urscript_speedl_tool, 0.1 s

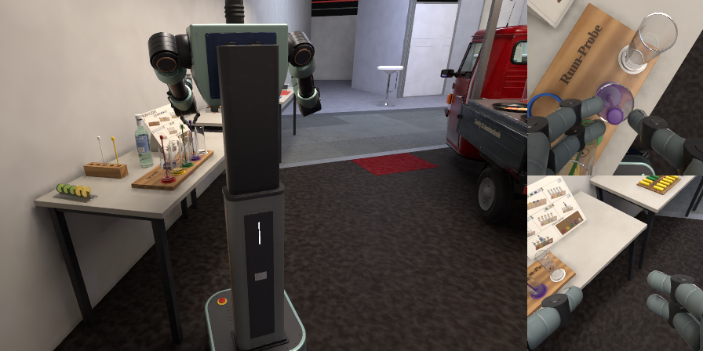R 2 132 1752, -39 64 66, 87 0 50, 57, tips 0 -38 145, 12 37 146, -12 36 146. L -416 380 1742, -4 95 30, 96 -4 29, 20, tips 0 20 146, 12 -18 147, -12 -16 147. Base. Camera 1430, -1 38 93, 100 2 0

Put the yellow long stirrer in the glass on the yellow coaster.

speedl(in_tool([0.000, 0.000, 0.000, 0.00, 0.00, 0.00]), a=5) # right
rq_move(139) # right
set_thumb([0.000, 0.000, 0.000]) # right
set_index([0.000, 0.000, 0.000]) # right
set_middle([0.000, 0.000, 0.000]) # right
speedl(in_tool([0.000, 0.000, 0.000, 0.00, 0.00, 0.00]), a=5) # left
rq_move(207) # left
set_thumb([0.000, 0.000, 0.000]) # left
set_index([0.000, 0.000, 0.000]) # left
set_middle([0.000, 0.000, 0.000]) # left
set_base([0.000, 0.000, 0.00])
